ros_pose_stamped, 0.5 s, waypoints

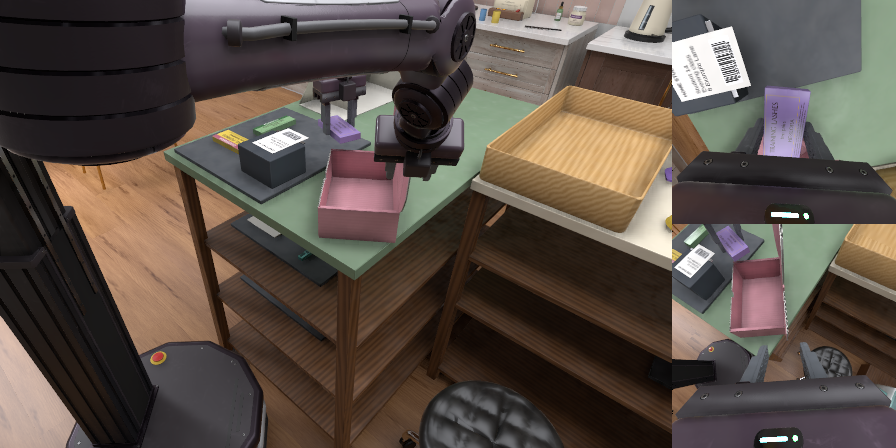R 566 -75 217, 9 57 -82, 99 -15 1, 45. L 484 288 126, 0 1 -100, 90 43 0, 54. Base. Camera 417 -625 544, 6 79 -61, 100 -6 1
right_pose: {position: {x: 0.5661, y: -0.0754, z: 0.2167}, orientation: {x: -0.723, y: -0.622, z: -0.231, w: 0.194}}
right_gripper: {position: 0.0445}
left_pose: {position: {x: 0.4839, y: 0.2876, z: 0.1260}, orientation: {x: -0.534, y: -0.846, z: -0.003, w: 0.002}}
left_gripper: {position: 0.0539}
base: {forward: 0.0000, left: 0.0000, turn_left: 0.000}

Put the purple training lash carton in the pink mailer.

right_pose: {position: {x: 0.5652, y: -0.0759, z: 0.2180}, orientation: {x: -0.722, y: -0.622, z: -0.232, w: 0.193}}
left_pose: {position: {x: 0.5196, y: 0.1471, z: 0.1127}, orientation: {x: -0.751, y: -0.660, z: -0.003, w: 0.000}}
left_gripper: {position: 0.0494}
base: {forward: -0.0001, left: 0.0000, turn_left: 0.000}
